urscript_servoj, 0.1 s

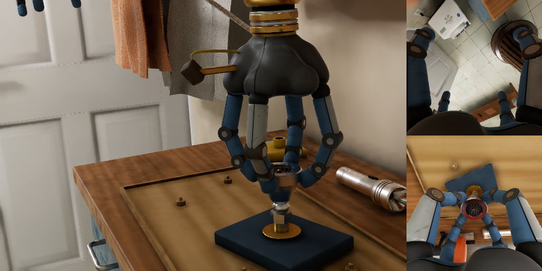R joints 42 94 -107 91 93 -73 -2, 739 -251 118, 0 0 -100, 65 76 0, 52, tips 0 -36 179, 36 0 178, 0 36 178, -36 0 179. L joints -29 104 75 140 -107 -92 -7, 383 452 348, 7 -4 -100, 27 -96 5, 195, tips 0 110 179, 110 0 179, 0 -110 179, -110 0 179. Torso joints 392. Camera 519 -906 355, 18 95 -26, 98 -20 -7
servoj([0.7404, 1.6335, -1.8719, 1.5922, 1.6254, -1.2703, -0.0345]) # right
rq_move(187) # right
set_thumb([0.000, -0.036, 0.179]) # right
set_index([0.036, 0.000, 0.178]) # right
set_middle([0.000, 0.036, 0.178]) # right
set_ring([-0.036, 0.000, 0.179]) # right
servoj([-0.5048, 1.8098, 1.3121, 2.4386, -1.8686, -1.6117, -0.1153]) # left
rq_move(0) # left
set_thumb([0.000, 0.110, 0.179]) # left
set_index([0.110, 0.000, 0.179]) # left
set_middle([0.000, -0.110, 0.179]) # left
set_ring([-0.110, 0.000, 0.179]) # left
set_torso([0.392])

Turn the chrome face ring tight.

servoj([0.7419, 1.6483, -1.8834, 1.5966, 1.6449, -1.2502, 0.3536]) # right
rq_move(206) # right
set_thumb([0.000, -0.022, 0.173]) # right
set_index([0.018, 0.000, 0.171]) # right
set_middle([0.000, 0.019, 0.171]) # right
set_ring([-0.017, 0.000, 0.171]) # right
servoj([-0.5049, 1.8114, 1.3087, 2.4378, -1.8720, -1.6127, -0.1152]) # left
set_torso([0.390])
